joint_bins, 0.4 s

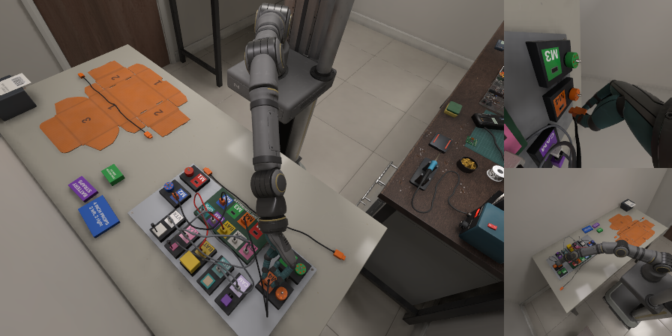R joints -32 74 19 46 23 6 -104, 598 473 69, 71 9 -70, -8 100 4, 5, tips 15 27 105, 13 51 106, 6 38 53. Torso joints 579. Base. Camera 748 511 696, -45 -36 -82, -67 74 5

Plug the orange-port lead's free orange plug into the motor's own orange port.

127 132 128 124 127 129 128 0 128 128 128 128 128 128 128 128 128 128 128 128 128
